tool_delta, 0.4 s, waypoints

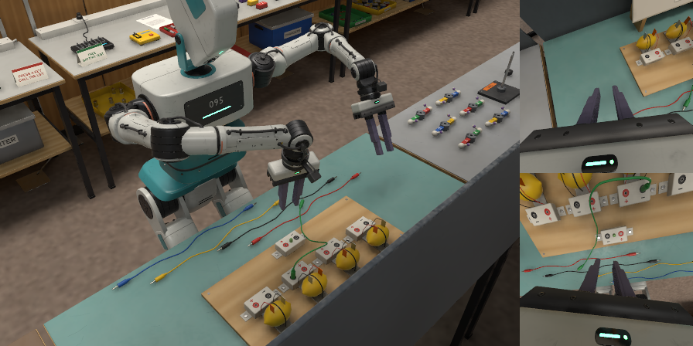R 61 893 978, -6 98 16, -93 1 -37, 30. L 374 882 1206, 27 83 -50, -88 0 -47, 30. Base. Camera 1035, -1 63 78, 100 2 0

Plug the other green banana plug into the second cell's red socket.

R453456517511462532500 L500500500500500500500 B500500500
